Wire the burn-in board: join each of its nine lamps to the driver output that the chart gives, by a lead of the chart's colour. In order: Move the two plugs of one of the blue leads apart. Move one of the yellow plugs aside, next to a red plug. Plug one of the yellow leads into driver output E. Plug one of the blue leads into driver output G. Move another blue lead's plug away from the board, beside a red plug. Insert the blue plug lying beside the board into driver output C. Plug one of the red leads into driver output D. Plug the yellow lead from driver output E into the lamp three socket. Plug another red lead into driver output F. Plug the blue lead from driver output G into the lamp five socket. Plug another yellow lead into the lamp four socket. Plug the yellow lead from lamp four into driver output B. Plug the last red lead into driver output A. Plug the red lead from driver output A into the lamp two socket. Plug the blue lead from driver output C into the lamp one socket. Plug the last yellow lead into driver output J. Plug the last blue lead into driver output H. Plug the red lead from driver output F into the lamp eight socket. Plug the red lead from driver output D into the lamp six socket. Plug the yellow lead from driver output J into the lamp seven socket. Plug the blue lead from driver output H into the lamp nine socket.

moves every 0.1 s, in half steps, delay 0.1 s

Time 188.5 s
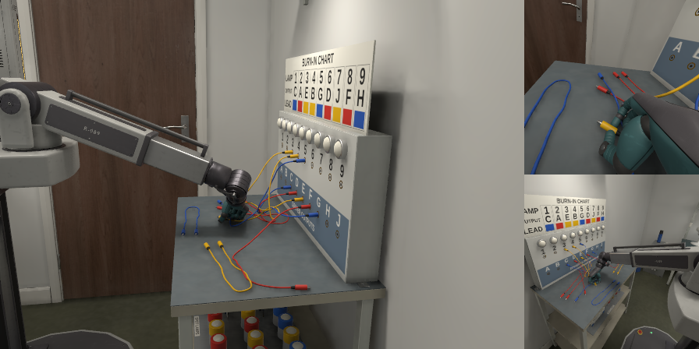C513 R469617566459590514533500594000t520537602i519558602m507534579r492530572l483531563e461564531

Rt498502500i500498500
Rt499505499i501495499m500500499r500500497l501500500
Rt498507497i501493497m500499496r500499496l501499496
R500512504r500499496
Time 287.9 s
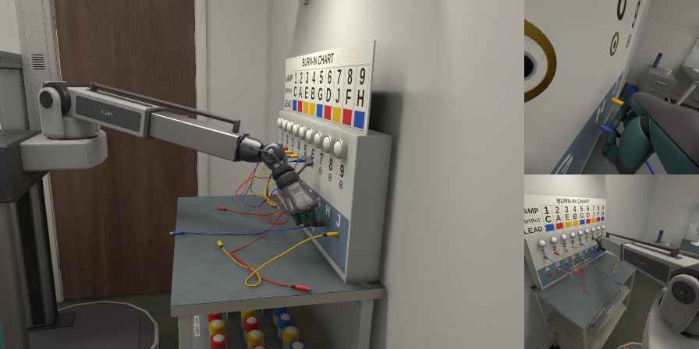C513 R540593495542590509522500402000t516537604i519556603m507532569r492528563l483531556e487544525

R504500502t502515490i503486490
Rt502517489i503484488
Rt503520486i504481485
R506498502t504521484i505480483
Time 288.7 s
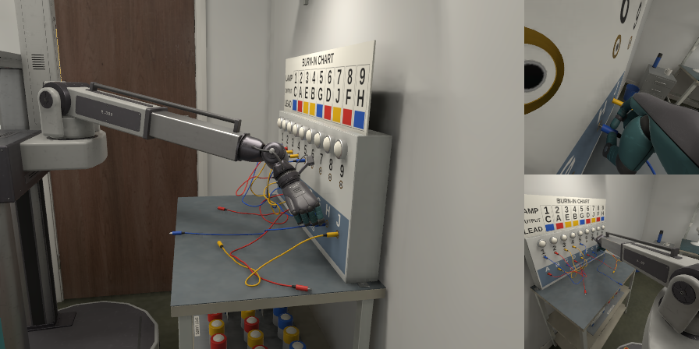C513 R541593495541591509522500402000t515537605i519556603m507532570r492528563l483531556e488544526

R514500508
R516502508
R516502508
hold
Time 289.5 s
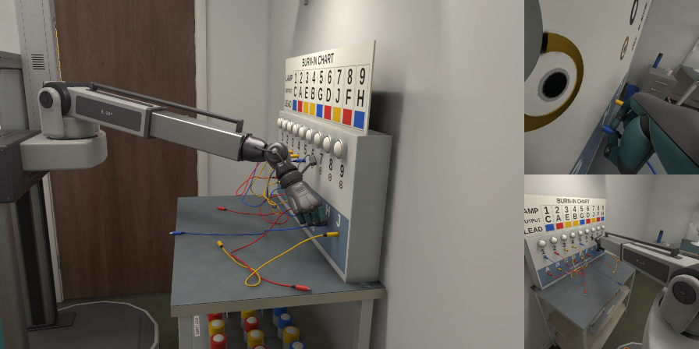C513 R543593496542590509522500402000t514538605i519556603m507532570r492528563l483531556e490544526

hold
R504502504t504513492i503488492
R500502502t500501499i500499499r499500500l500500501
Rt500499500i500501500r500500501l500500501
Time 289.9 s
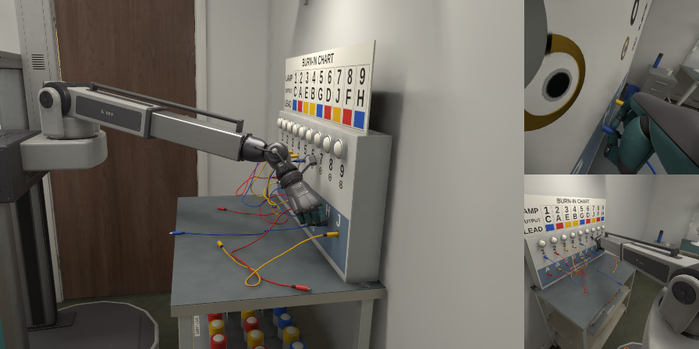C513 R543593496542590509522500402000t514538605i519556603m507532570r492528563l483531556e490544526

Rr500500499l501500500
Rt500498500i500501500r500500499l501500500
Rt500498500
Rt499495501i499504501
Rt501492500i498510502m500501508r499501505l500499505
Rt503494501i498511502m500501507r499501506l499500509
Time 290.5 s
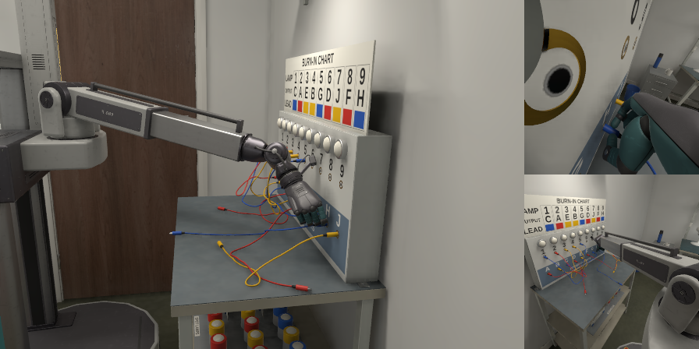C513 R543593496542590509522500402000t514534605i519559604m507532570r492528564l483531556e490544526

Rt503497499i499505501m499503511r499502511l500500509
R500498500t503500499l500501508
R492484496i500498500r500502506l500501505
R480466489500502500500m500501503r500501503l500502505
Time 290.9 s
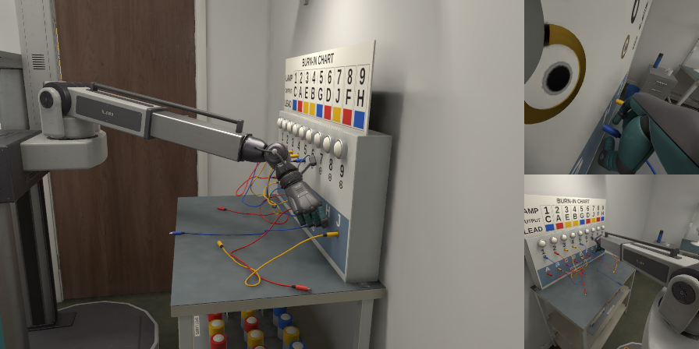C513 R543593496542591509522500402008t517529604i517568605m506534581r491530574l483531565e490544526

R469460465500506498500m500501503l500501502
R462470439500512496500m500501503l500501502
R462488415502516494500m500501503l500501502
R463502399502520494500
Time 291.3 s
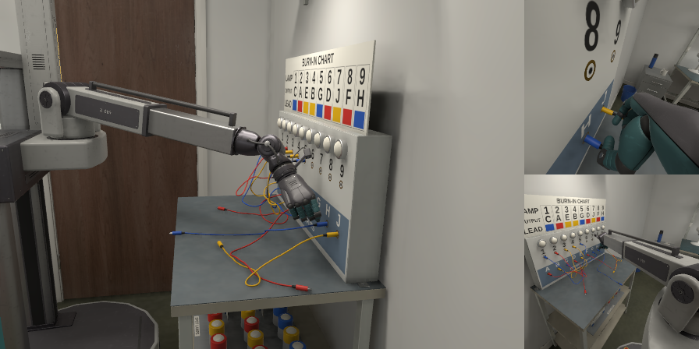C513 R537586489543590507517500402007t518529604i518567606m506536584r492531578l482532569e484539521

R467516391502524496500
R469526391502528496500l500500501
R473546403500530494500
R478566419498530494500
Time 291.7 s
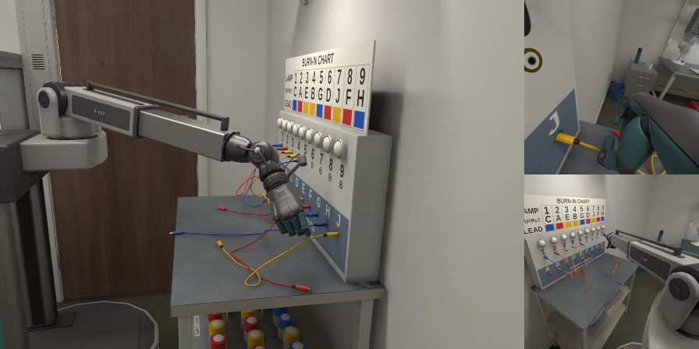C513 R530589466547588502501502400007t518529604i518567606m506536586r492531578l482532570e481541504

R486580446496524496500
R491584472496516498500
R496574490498510500500
R500558496
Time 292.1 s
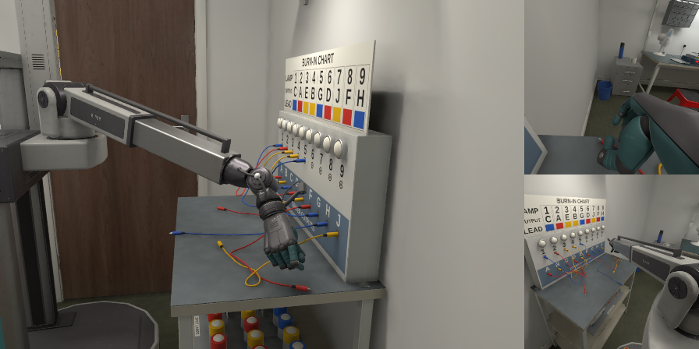C513 R526604453550586492484500401007t518529604i518567606m506536586r492531578l482532570e481556497

R500534500
hold
hold
hold
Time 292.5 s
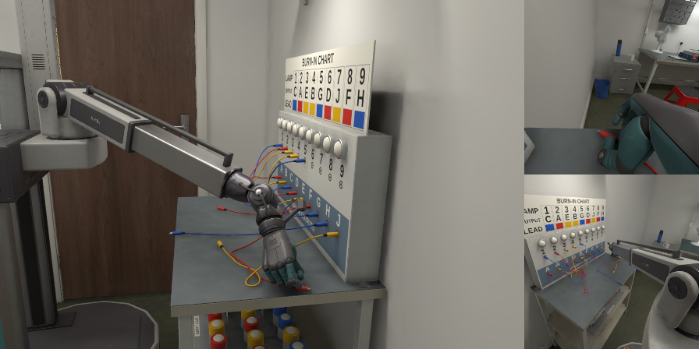C513 R526612452550586491482500402007t518529604i518567606m506536586r492531578l482532570e482563496

R502500502
R500508504
R500520506t500501500i500499499
R500528504t500502500i500497499l501500500
R500528502t500501500i500499499
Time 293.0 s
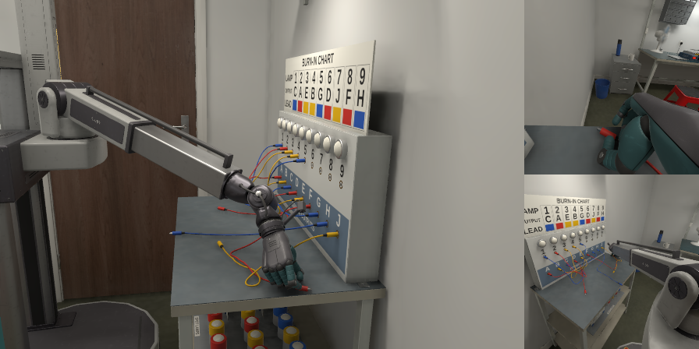C513 R526614453549586491482500402007t518529604i518567605m506536586r492531578l482532570e482565497

R500520502i500499500
R500518502t500506498i501494498m500499498r500499498l500500499
R502516502t501513495i502487494m500498496r500499496l501499497
R502514502500502500500t501520491i503481489m500498496l502499496
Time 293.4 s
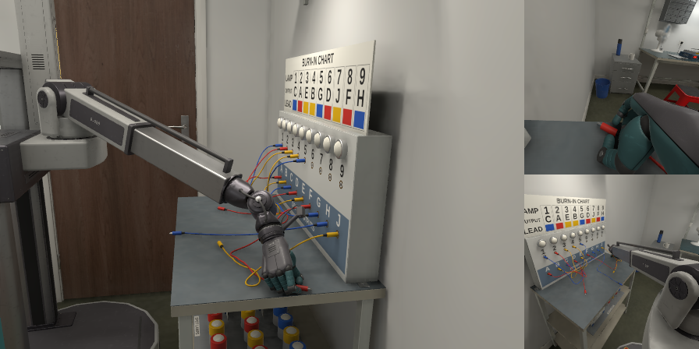C513 R526617453550586491482500402005t519531603i519565603m506536586r492531578l482532570e482568497

Ri503486492m500498496r500499496l502499496
Rt500513495i501491497m500498496r500499496l502500496
R502512500t499508497i500496499m500499496r500499496l501499496
Rt499503499i500500501m500499496r500499496l501499496
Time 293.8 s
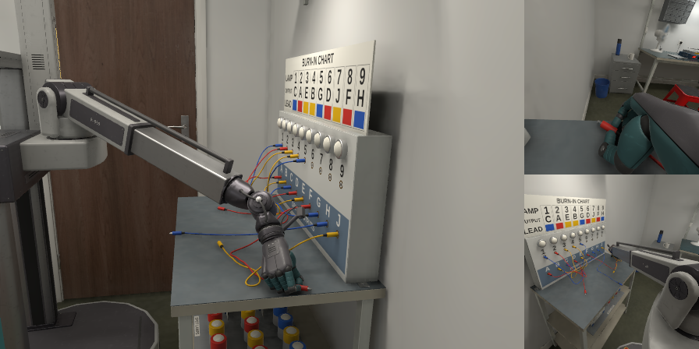C513 R525617453550586490482500402000t520537602i519557601m506533581r491530574l483531565e482568497

Rt498497502i499504503m500499496r500499496l500499496
Rm500499496r500499496l500500498
Rm500501500r500500498l500501502
Rm500502504r500501501l499501506
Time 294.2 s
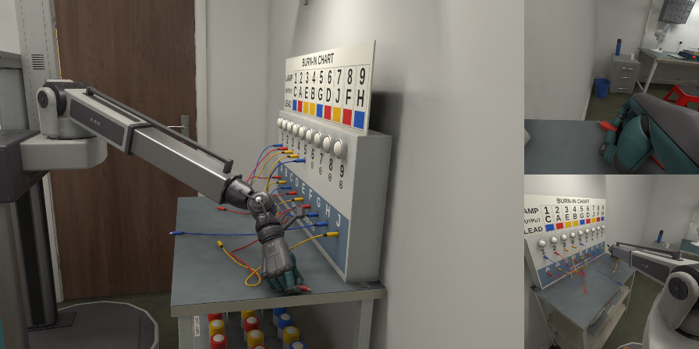C513 R525617453550586490481500402000t520536602i519559602m507532576r491529570l484530560e482568497

Rm500502507r500501503l499501507
Rt498501501i500500501r500501503
R504514500t498503500i500497500m500501500r500500499l501501501
Rt499505499i501495499m500499496r500499496l501500497
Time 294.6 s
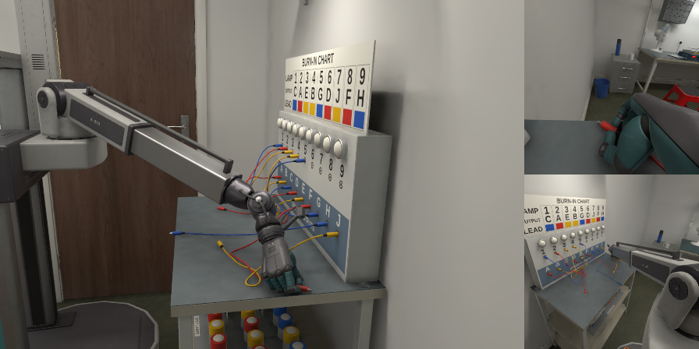C513 R525617453550586490481500402000t520536602i519559602m507534581r492530573l482531565e482568497

Rl502500496
R502514500t498506498i501493498m500499496r500499496l501500496
Ri501494498m500499496r500499496l501500496
Rt498506498m500499496r500499496
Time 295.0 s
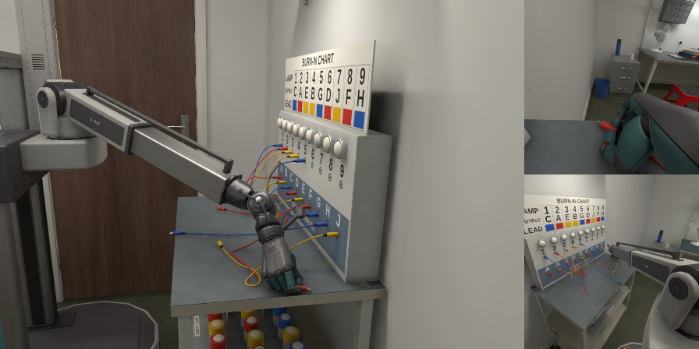C513 R525617453550586490481500402000t520537602i519558602m507533577r492529570l483531561e482568497

Rm500499496r500500496l500500497
R502502500t498507497i501493497m500500496r500500496
R502498500t498508497i501492497
R504496500i501491496m500500498r500500497l501500500
R502486500t500509496
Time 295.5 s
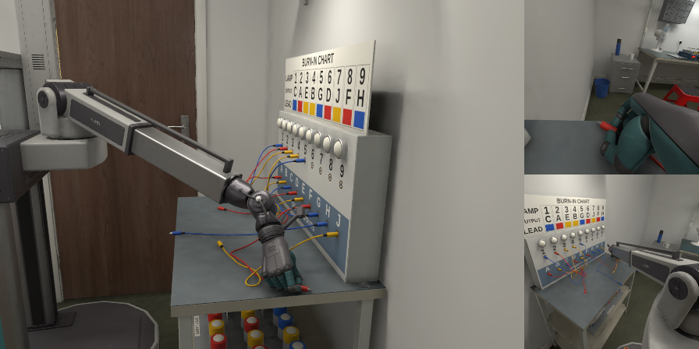C513 R525617453550586490481500402000t519538603i520558603m507532571r492528565l483531557e482568497

R502474500t500508495i501492496m500500499
R502476500t501505497i501496498
Rt501503498i501497499
hold
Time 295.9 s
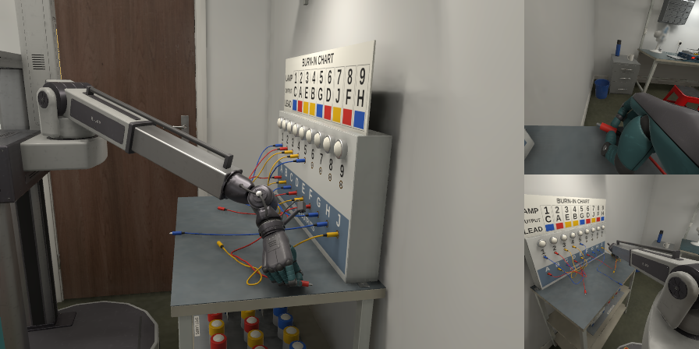C513 R526613453550586490481500402000t518537603i519558603m507532570r492528564l483531556e482564497

R500500502
hold
hold
hold
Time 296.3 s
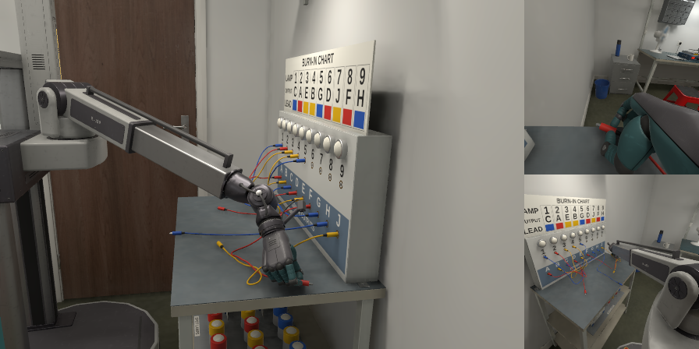C513 R526613453550586490481500402000t518537604i520559604m507532570r492528564l483531556e482564497

R500480506500498500500
R500458512500496500500t501506496i501494496m500500501
R501440526500492498500t501507495i501493495
R503432540500488496500t501508495i501491495
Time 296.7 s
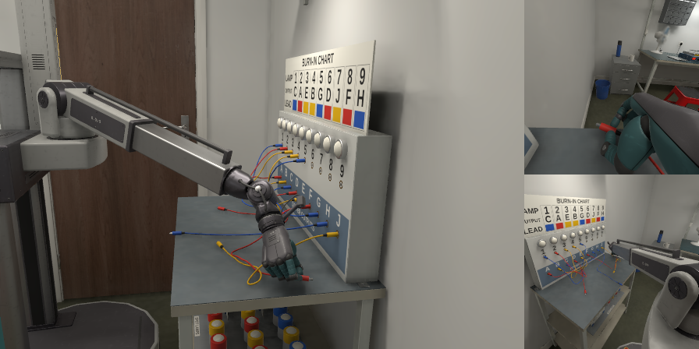C513 R526609454550586491483500402000t518537603i520558604m507532570r492528564l483531556e481561498

R504424554500484494500t501509495
R504418564498482494500i501492496m500500499
R504418570500480494500t501510494i502491495
R504418570500480494500t501512493i502490494
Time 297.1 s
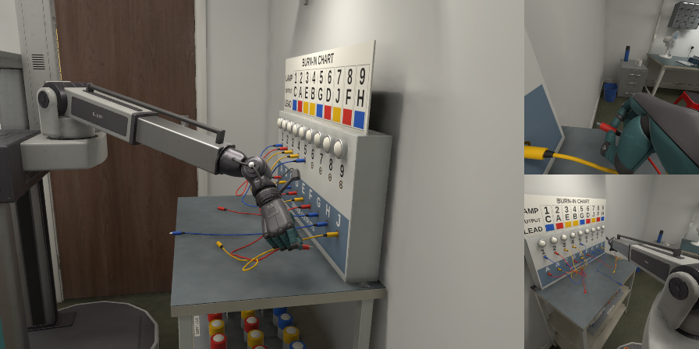C513 R526593464554584496493500400000t519537603i519558603m507532570r492528564l483531556e476547506

R504418572500478496500t502514492i503488493
R506418572500478496500t502516490i503487491
R508420570502480494500t502518488i503486490
R512426568502480494500t503519486i504484489
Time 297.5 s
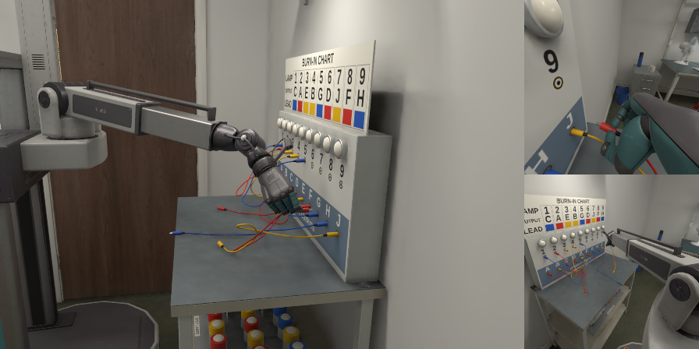C513 R527575480557582504508499400000t518538604i519557603m507532570r492528564l483531556e471533516

R524438559502482494500
R533452547502488496500
R539472533500492498500i503485490
R539488519500496498500t502518487i503487491
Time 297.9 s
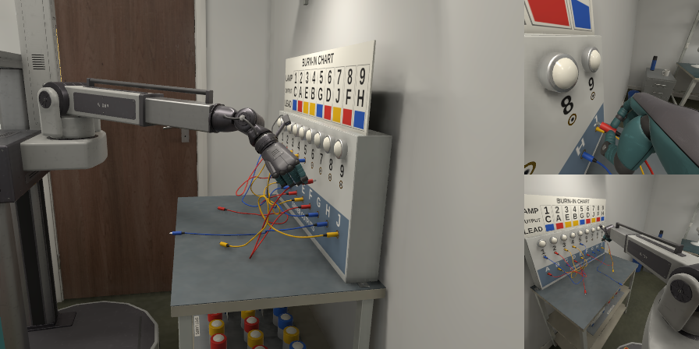C513 R531562492559580512520500402000t519538604i519557603m507532570r492528564l483531556e471522523

R526496507t501514491i502491495l501500500
Rt501510494i501494497r500500498
Rt501510493
hold
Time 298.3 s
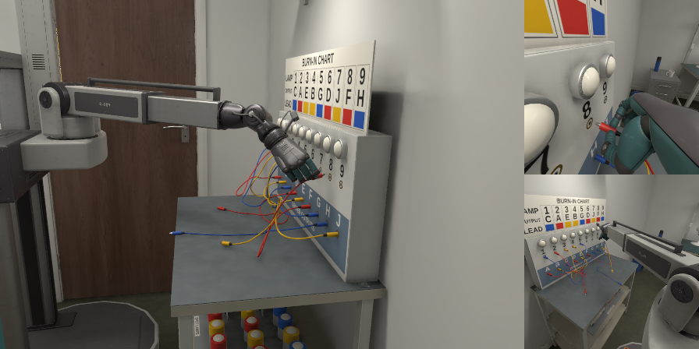C513 R537560495559580513522500402000t518538604i521557603m507532570r492528564l483531556e475521524

Rl500500501
hold
hold
hold
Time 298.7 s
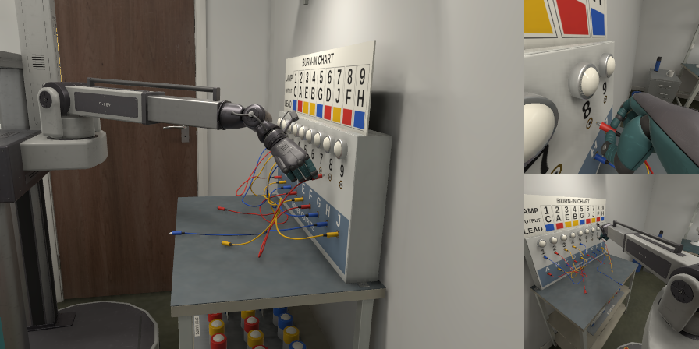C513 R537560495559580513522500402000t518538604i519557603m507532570r492528564l483531556e475521524

hold
R506500502498498512500
R512500504495498522500
R514502504495498526500t502512492i501492496
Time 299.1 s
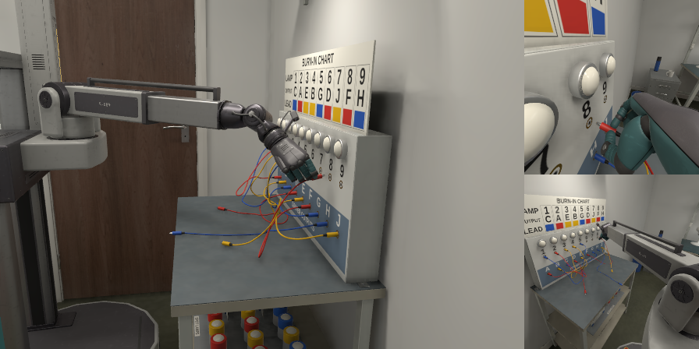C513 R537560495557581513522500402000t518538604i519557603m507532570r492528564l483531556e476520524

R514502504495498524500t502511492i501493496
R512500502496498516500
R508498502
R506500502
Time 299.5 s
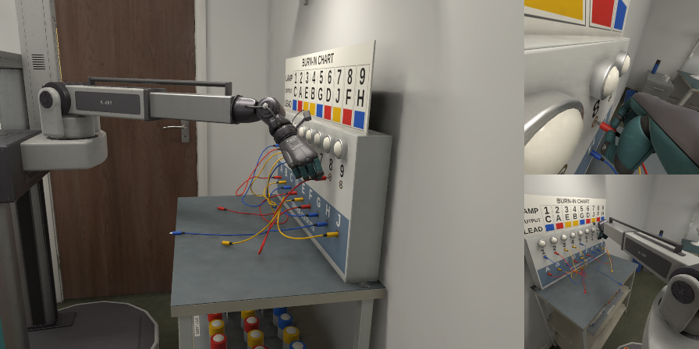C513 R539561495543590511523500403000t519538604i519557603m507532570r492528563l483531556e484517525

R506500502
R508500502
R506498502
R506498502t502513491i502492495
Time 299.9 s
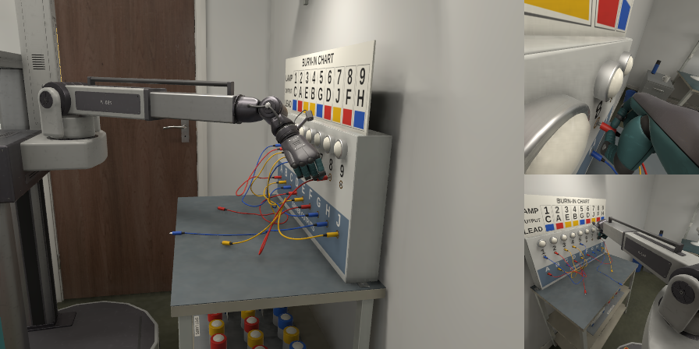C513 R540561495542590511524500403000t519538604i519557603m507532570r492528563l483531556e485517525

Rt502515489i502490494
Rt503517488i503488493
Rt503519486i502486491
Rt504522483i504483488r499501499
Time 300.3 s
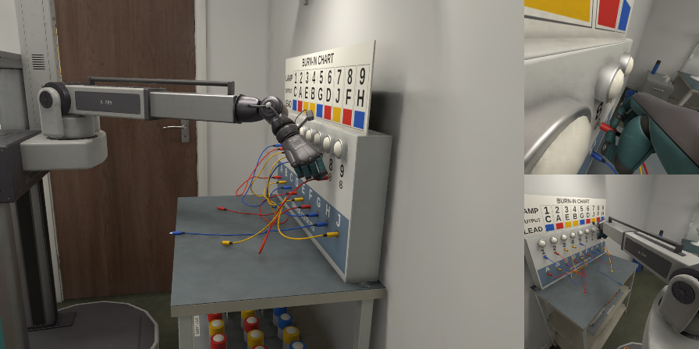C513 R540561495542590511524500403000t518538604i519557603m507532570r492528563l483531556e486517525

R506500504t504522482
R508498506t504523481i504482487
R510498506
R512498506
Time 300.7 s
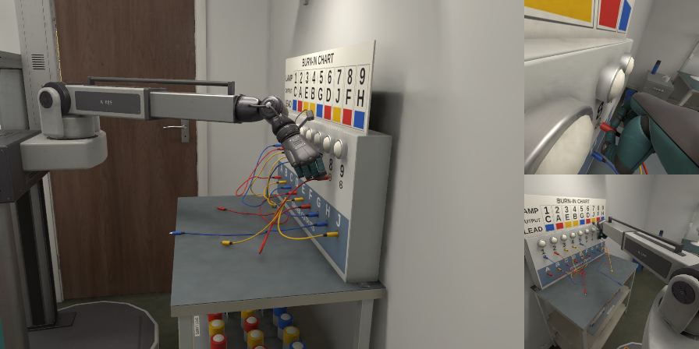C513 R540561495542590510523500403000t518538604i519557603m507532570r492529564l483531556e486517525

R514500506
R516500508
R518502507
hold
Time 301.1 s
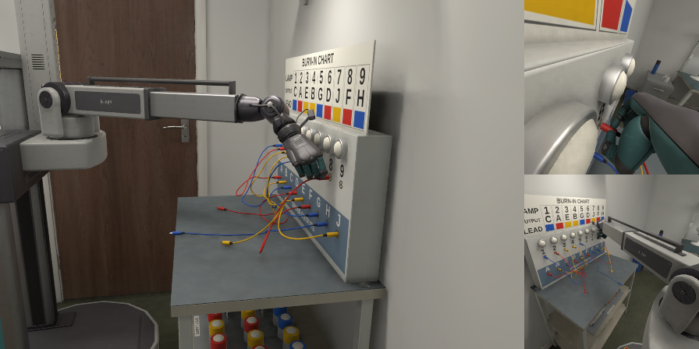C513 R541560496542590510523500403000t518538604i519557604m507532570r492529564l483531556e487516525

R516502508
hold
hold
hold
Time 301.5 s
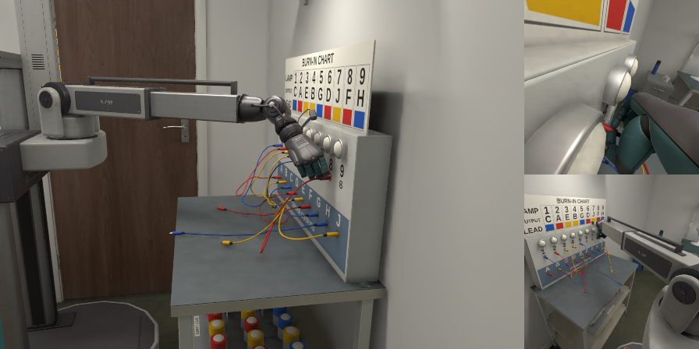C513 R542560496542590510523500403000t517538604i519557604m507532570r492529564l483531556e488516526

R504502504t504519485i503485490
R502502504t502508495i501494497r500500499
R502502504t500499500i500501500r500500501
Rr499500500
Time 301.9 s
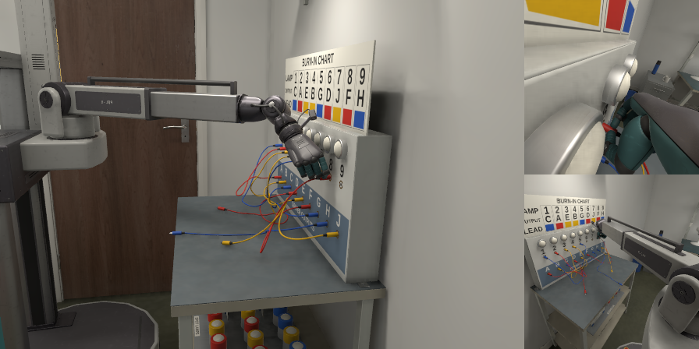C513 R542560496543590510523500403000t518538604i519557604m507532570r492529564l483531556e488516526

R502502504t500499500i500501500r500500499
Rt500498500i500501500r500500499
Rt500496500i500502501
Rt500494501i499506501m500500505r500500503l500500502
Rt500493501i498509502m500501510r499501506l500500508
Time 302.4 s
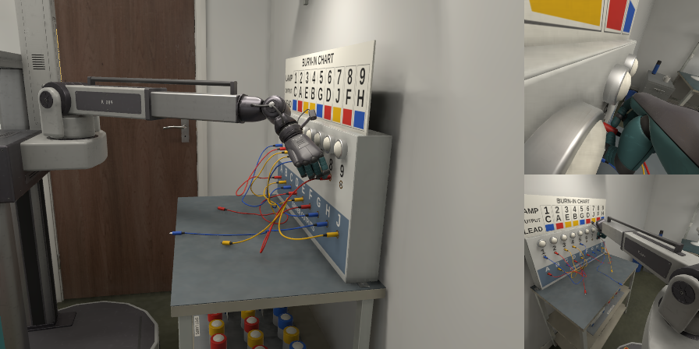C513 R542561496543590511524500403000t518535604i519560604m507532570r492529564l483531557e488516526

Ri498508502m500502511l500500506
Rt500498499i499503500m500503509l500501509
Ri500499500m500501503r500501503
Rt500500499m499501503r500501503
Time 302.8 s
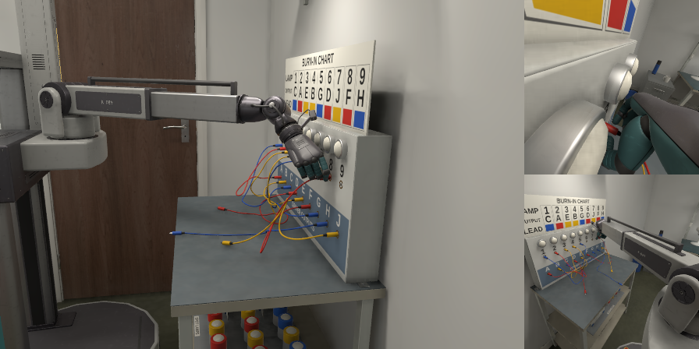C513 R542561496542590511524500403007t518529604i517568605m507534582r491530571l482531564e488517526

Rm499501503r500501503l500502504
R496496500r500501503l500501502
R480482499500498500500m500501503l500501502
R460472499500492500500m500501502r500500502l501500502
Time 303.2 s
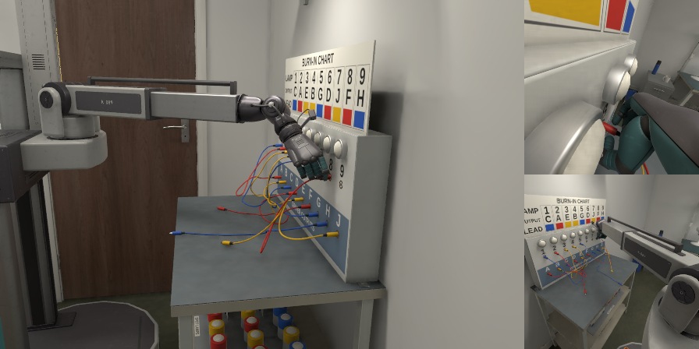C513 R541560496542590511524500403007t518529604i518567605m506535585r492531576l482532568e487516526

R434476502500482498500m500501502
R412488505502474494500
R394504509502468492500
R388516513504462494500
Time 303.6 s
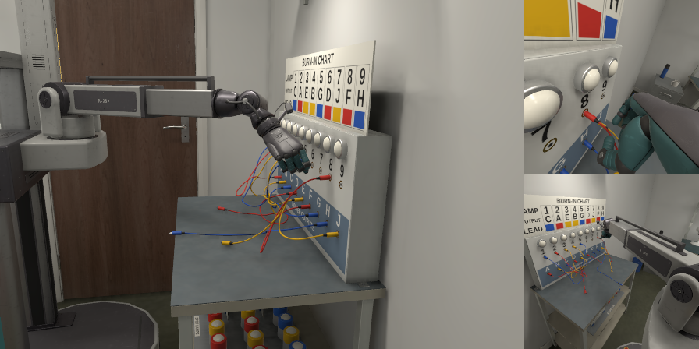C513 R526556497543589517537500407007t518529604i518567605m506536587r492531578l482532570e472513523

R389526523504456496500
R397532535504452496500
R407538551504446498500
R418540566502442500500
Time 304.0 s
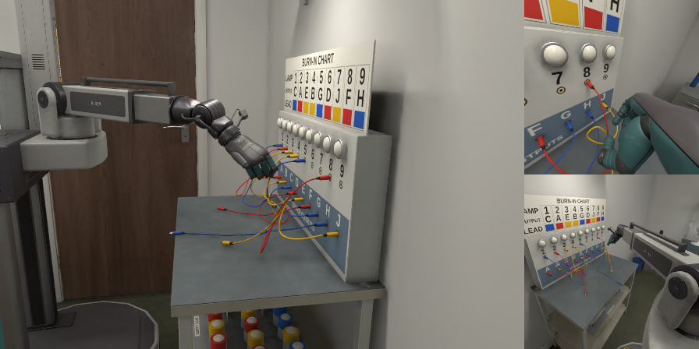C513 R503561503539586532565499424007t518529604i518567605m506536587r492531578l482532570e444518519

R432544580500440502500
R447544590500438502500
R457546597500436504500
R461546599498436504500
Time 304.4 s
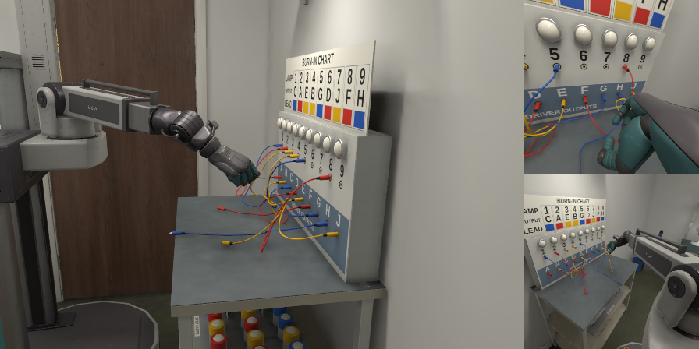C513 R488570521522587545591499458007t518529604i518567605m506536587r492531578l482532570e431525520

R463548601498436502500
R467548603498436502500
R471548605498436502500
R473548607498436504500
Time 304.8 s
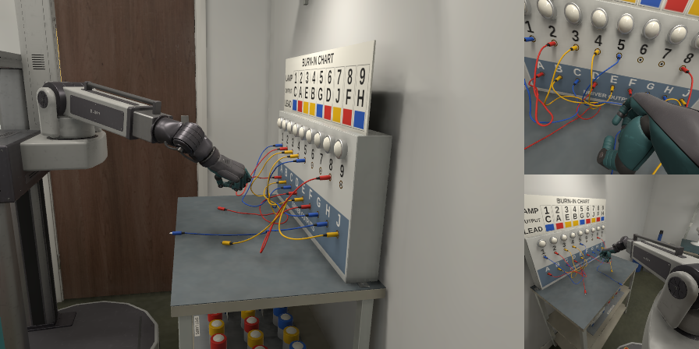C513 R479580542500588547600499503007t518529604i518567605m506536587r492531578l482532570e430532526

R475548607498436502500
R475550609500438502500
R477550609500438502500
R479552607498438502500
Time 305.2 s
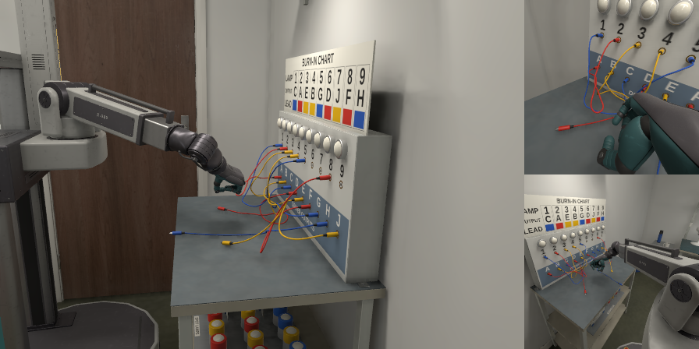C513 R473590564479589540589500546007t518529604i518567605m506536587r492531578l482532570e437540536

R481554605498438500500
R481558601500444500500
R486562584500454500500
R490564562500464500500
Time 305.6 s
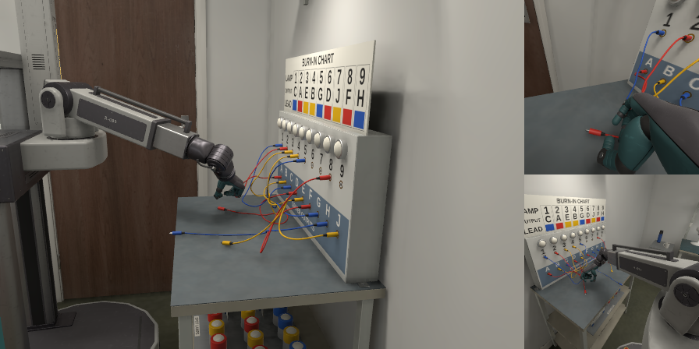C513 R467602585466590527562500578007t518529604i518567605m506536587r492531578l482532570e446549552

R495556536500478502500
R499544518500490502500
R500524506
hold
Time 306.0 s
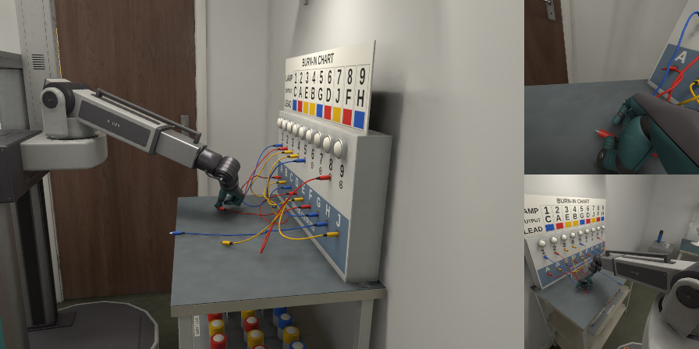C513 R466612592462590522551501586007t518529604i518567605m506536587r492531578l482532570e451559559

hold
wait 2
R502504500
R502514502
R502522502500500498500i500499499
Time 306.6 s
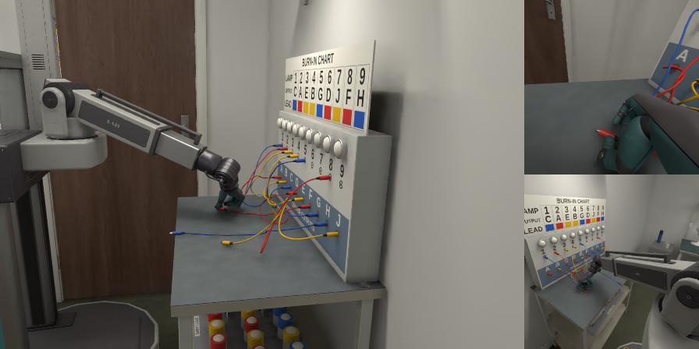C513 R466613592462590522551500586007t518529604i518567605m506536587r492531578l482532570e451560559

R502526500t500503499i501496498m500500499r500500498l500500499
R502524500t500502500i501498499m500501500r499500500l500501501
R502516500t500503499i500497499m500500499l500501501
Rt500510497i501491497m500499497r500499497l501500498
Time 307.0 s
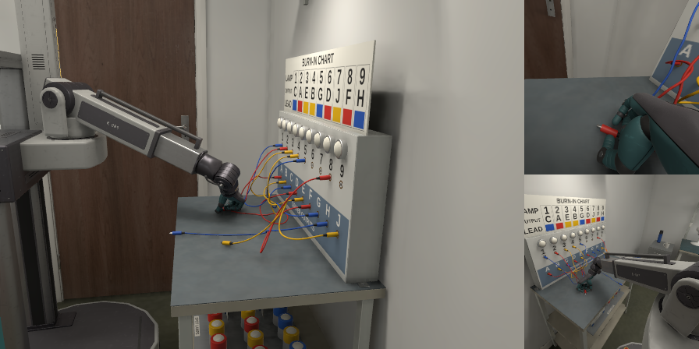C513 R466617592463590522551500586006t518530603i519565603m506536586r491531578l482532570e451563559

Rt501517493i503484492m500498496l502499496
Rt502520491i504481490m500498496r501499496
Rt500516494i501487493m500498496r500499496l502500496
Rt499512496i498492496m501499496r500499496l501500496
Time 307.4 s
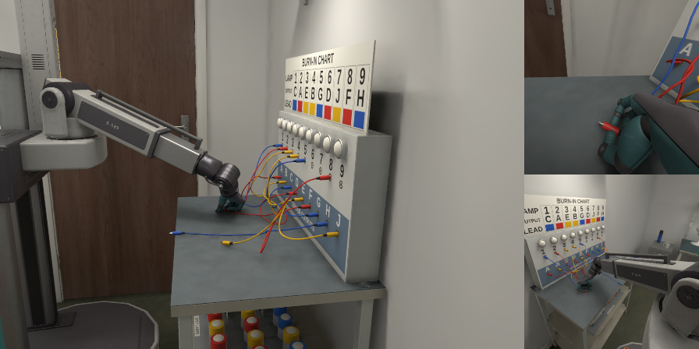C513 R466617592463590522551500586000t520536601i521557600m506534582r492530575l483531566e451564559

Rt498508498i500495499m501499496r500499496
Rt498504500i500499501m500499496r500499496l501499496
Rt498500502i500501503m500499496r500499496l501500496
Rm500499496r500499496
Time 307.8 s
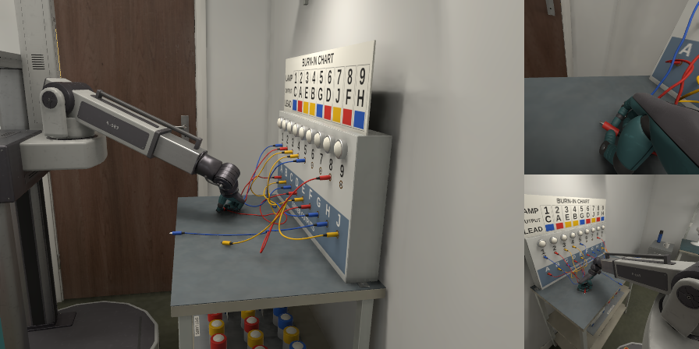C513 R466617592463590522551500586000t520537602i519559602m507533577r492529570l483531561e451564559

Rm500501501r500501499l500500502
Rm500501504r500501502l500500506
Rt498501500i500499500m500502506r500501504l500500507
Rt498504499i500497499l500501504
Rt499507498i501494498m500500498r500500497l500500499
